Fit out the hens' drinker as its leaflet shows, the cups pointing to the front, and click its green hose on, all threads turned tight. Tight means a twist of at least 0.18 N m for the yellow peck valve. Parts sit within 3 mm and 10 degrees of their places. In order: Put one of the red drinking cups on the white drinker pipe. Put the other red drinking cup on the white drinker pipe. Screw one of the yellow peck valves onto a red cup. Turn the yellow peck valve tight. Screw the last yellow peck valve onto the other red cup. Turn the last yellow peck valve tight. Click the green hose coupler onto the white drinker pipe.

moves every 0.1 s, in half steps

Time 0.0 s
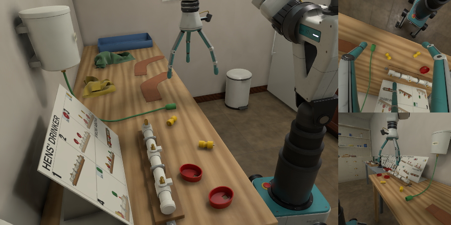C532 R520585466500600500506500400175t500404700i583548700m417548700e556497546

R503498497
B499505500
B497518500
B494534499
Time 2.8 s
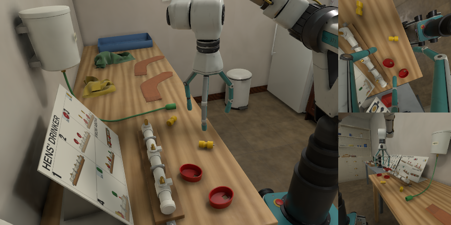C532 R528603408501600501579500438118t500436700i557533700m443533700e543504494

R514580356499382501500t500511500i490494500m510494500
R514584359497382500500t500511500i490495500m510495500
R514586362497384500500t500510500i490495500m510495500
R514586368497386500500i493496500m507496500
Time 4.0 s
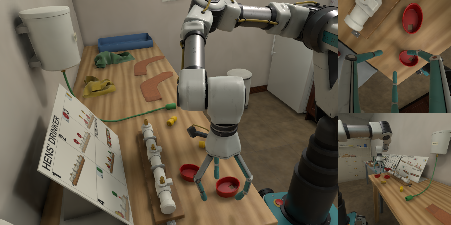C532 R532633365500600500587500549084t500452700i541524700m459524700e532533450

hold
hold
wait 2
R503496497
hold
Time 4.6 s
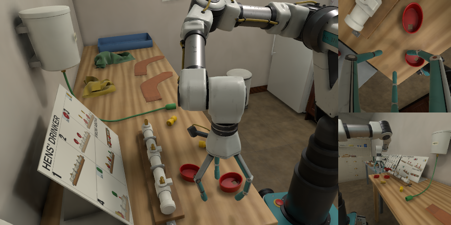C532 R532633365500600500588500548084t500452700i541524700m459524700e532533450

hold
hold
R510494507
R516490520e499484517
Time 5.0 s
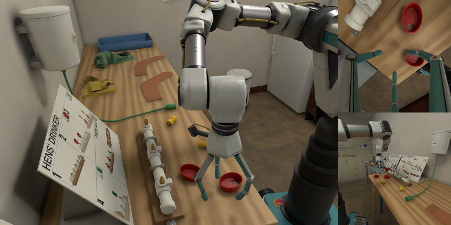C532 R532633365500600500587500548084t500452700i541524700m459524700e532533450

R529488541500502500500
R540488558500504500500
R545494564501506499500
R541500560
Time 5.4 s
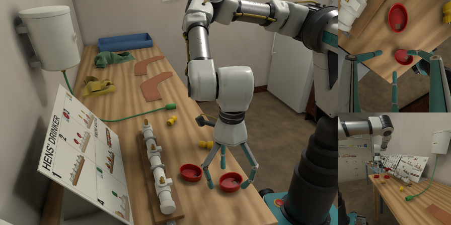C532 R538631374500600500589500547084t500452700i541524700m459524700e531528457

R532506544501504499500
R520510528
R512508513
hold
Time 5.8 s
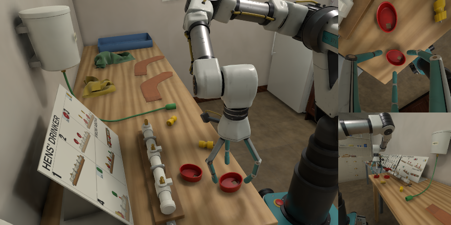C532 R541633379500600500589500545084t500452700i541524700m459524700e531528461

hold
hold
R501506499500498500500
R502516496500494500500
R502528496500490500500
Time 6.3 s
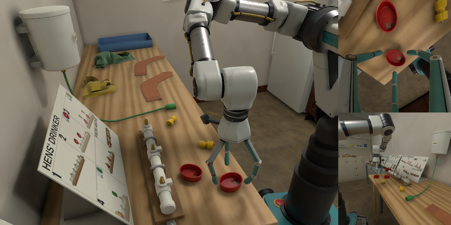C532 R541634379500600500588500547084t500452700i541524700m459524700e531528461

R503538497500488500500
R503540497500490500500
R501538499
R501530499
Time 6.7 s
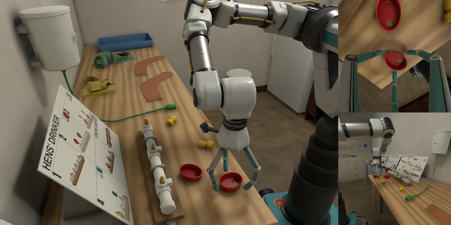C532 R541641379501600500586500551084t500452700i541524700m459524700e530532460

R501520499t500503500i498498500m502498500
Rt500508500i493496500m507496500
Rt500512500i490494500m510494500
Rt500512500i489494500m511494500
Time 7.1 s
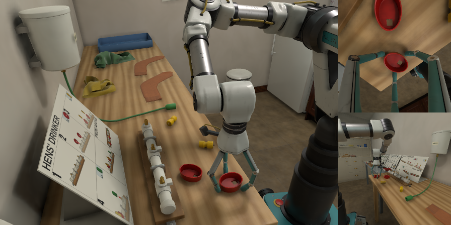C532 R541643379500600500586500551064t500462700i534519700m466519700e530534459

Rt500512500i489494500m511494500
Rt500504499i495497499m505497499
Rt500508498i489493497m511493497
Rt500513496i482489494m518490494
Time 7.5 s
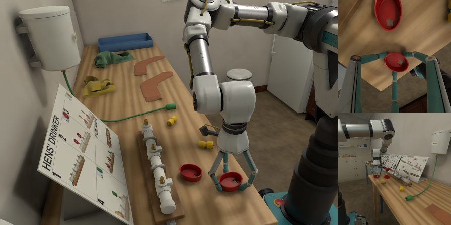C532 R541643379500600500586500551056t500466699i530517700m470517700e530534459

Ri482490495m518490495
R503492500
R503482500
R501466499
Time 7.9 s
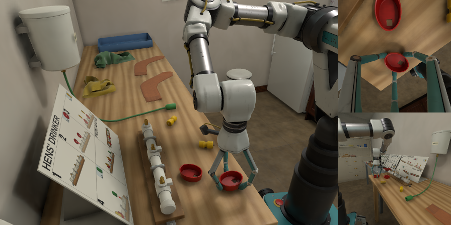C532 R542642379500600500586500551055t500467699i530517699m470517699e530533460

R503454497m518492495
R503454497
R504464499
R501478499
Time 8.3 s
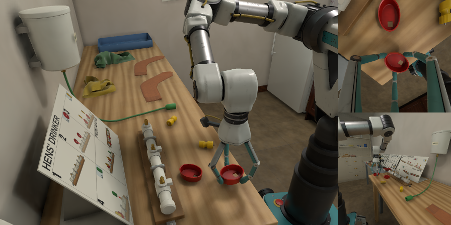C532 R542635379500600500586500551055t500467699i530517699m471517699e530530461

R501488499
hold
hold
hold
R494488497501490501500
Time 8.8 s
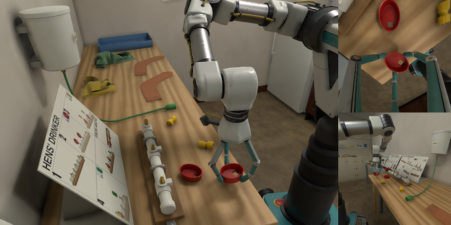C532 R542634379500600500586500551055t500467699i530517699m471517699e530529461

R486476497501478501500
R475468493500452500500
R465466494500426500500i481491495
R456468491500402500500e497510511
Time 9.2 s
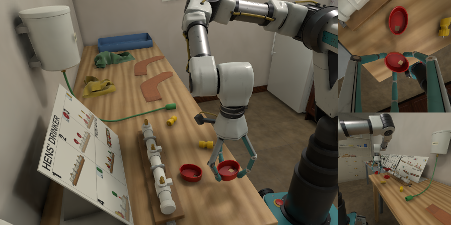C532 R538630378500600500572500569055t500467699i530517699m470517699e530529462

R449470492500390500500e497510511
R448470491499382501500
R445474491499380501500
R444476492499378501500
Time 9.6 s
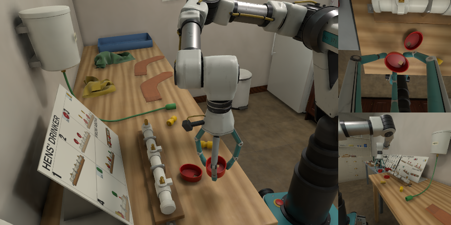C532 R529626377500600500517500598055t500468699i530518699m470517699e530531464

R442478491500378503500
R442480491500378503500
R441480489500378503500
R442482491501378501500
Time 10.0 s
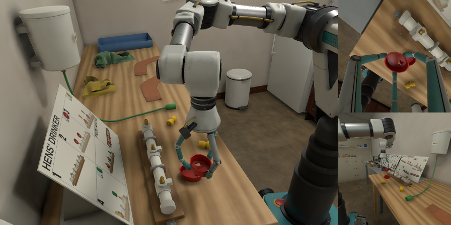C532 R520623376500600499451501587055t500468699i530518699m470517699e529535464

R441482489501378501500
R441486489500380503500t500511498m519492496
R442488491500380503500e499514484
R444490492500388503500
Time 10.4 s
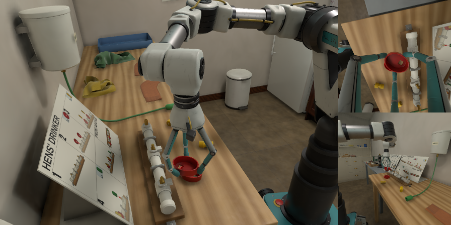C532 R510620374500600499407500538055t500468699i530518699m470518699e529538462

R448492491500398503500
R451498491501414501500
R454502491501432501500
R462506494501454501500
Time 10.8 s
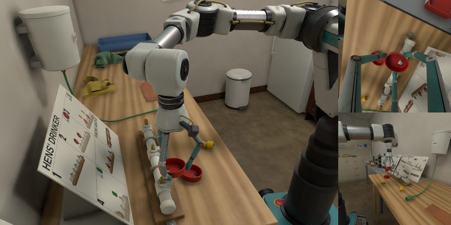C532 R501620373500600499401499487055t500468699i530518699m470518699e529540459

R473508495
R486508497
hold
hold
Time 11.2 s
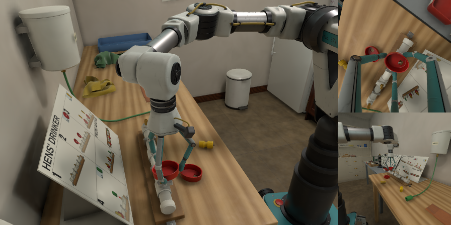C532 R497621373499600499403499477055t500468699i530518699m470518699e529541457

hold
hold
R504498499500498500500
R504500499t500510498m519493495
R503504497500496500500
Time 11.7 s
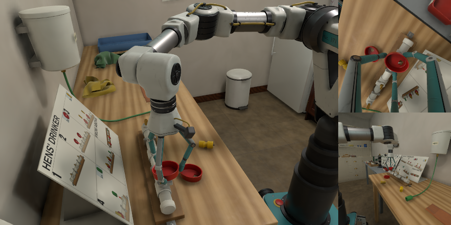C532 R497622373499600499403499476055t500468699i530518699m470518699e529541457

R503508497
R503510497
R503510497
R501510499
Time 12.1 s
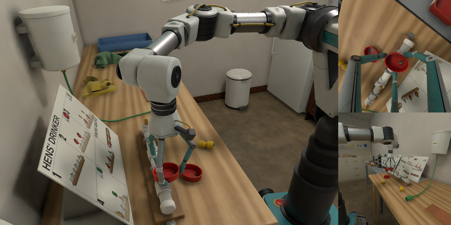C532 R497623373499600499403499475055t500468699i530518699m471518699e529542457

R501510499
R501512499
R501512499
R504512499i480492495
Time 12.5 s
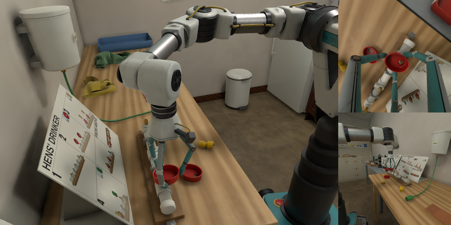C532 R497625373499600499403499475055t500468699i530518699m471518699e529544457

R504510499
R504510499
R501510499
R501510499
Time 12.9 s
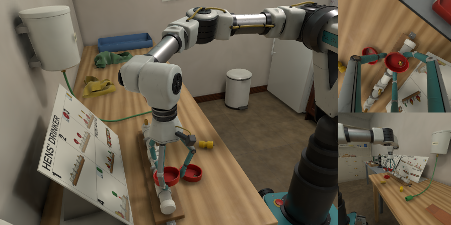C532 R498627373499600499403499475055t500468699i530518699m471518699e529544457

hold
R501498499
hold
hold
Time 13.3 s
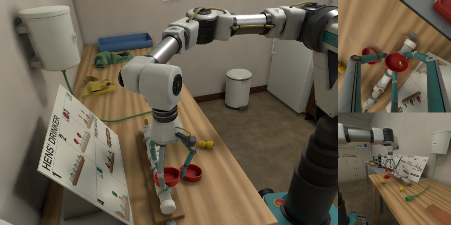C532 R498628373499600499403499475055t500467699i530518699m471517699e529545457

hold
hold
hold
R501498499500502500500t500508499i484493496m515495497
R501498499500504500500t500503500i494497499m506498499
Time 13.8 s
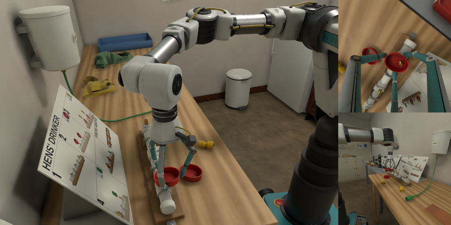C532 R498627373499600499403499475056t500467699i530518699m470518699e529545457

Rt500499500i501500500m499500500
R501498499500504500500i501501500m499501500
R501498499500504500500t500499500i501501500m499501500
R501496499500504500500t500498500i501502500m498501500
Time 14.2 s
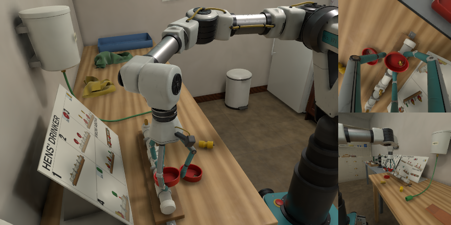C532 R498627373499600499403499477060t500465699i532518699m469518699e529545457

R501482499t500495500i504503500m496503500
R503464500t500490500i507504500m493504500
R510452502
R525450507500496500500
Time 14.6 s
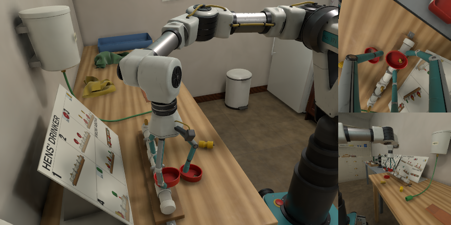C532 R498622373499600499402499478077t500455699i539522699m462522699e529542457

R557462524500488500500
R592480541501478501500
R611500558503470500500
R610518567501466499500t500497500i502501500m497502500
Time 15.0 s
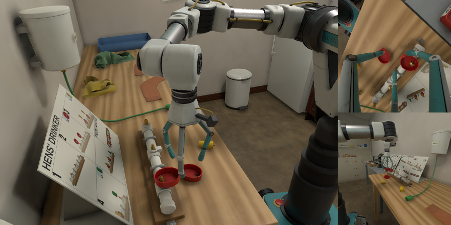C532 R512620380498600499406498466078t500455699i539523699m462522699e528538466

R584534567503470497500i503502500
R549546559503474497500
R504554545503476497500
R470556530503478497500
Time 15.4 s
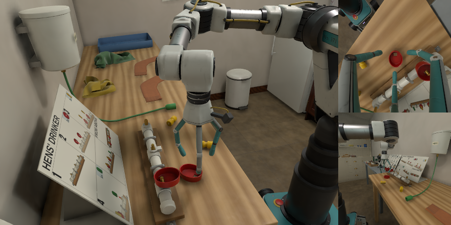C532 R518627389499600500412499452083t500452699i542524699m459524699e528541476

R460548518501484499500
R466536507
R481520503500496500500
hold
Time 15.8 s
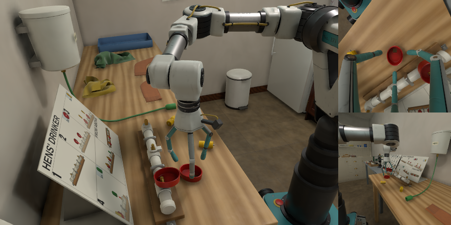C532 R513633391500600500415500448084t500452699i542524699m459524699e528546477

R499502499
hold
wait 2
R501506499
R501514499
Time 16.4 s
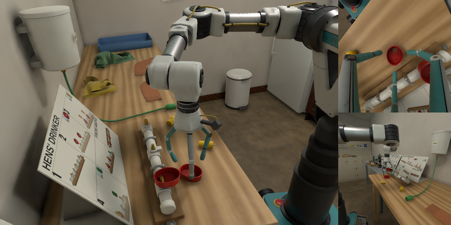C532 R513633391500600500415500448084t500452699i542524699m459524699e528546477

R501526499
R501536499
R501538499e499518496
R501536499
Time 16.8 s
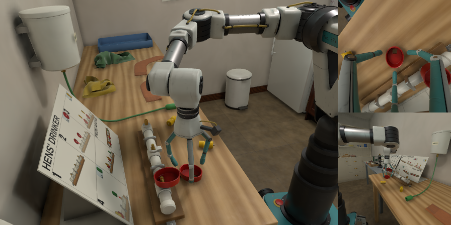C532 R513639391500600500415500448084t500452699i542524699m459524699e527549477

R501526499
R501518499t500503500i498499500m502498500
Rt500508500i493496500m507495500
Rt500512500i490494500m510494500
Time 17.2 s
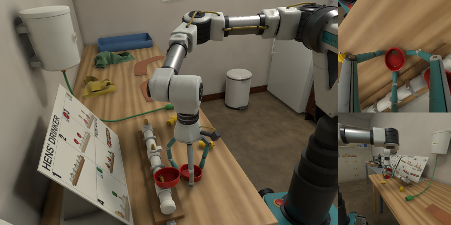C532 R513643391500600500415500448077t500456699i540523699m461522699e527550477

Rt500512500i490494500m510494500
Rt500511500i490494500m510494500
Rt500502500i496498500m503498500
Rt500506499i490494498m509495498
Rt500511497i484490495m516491496
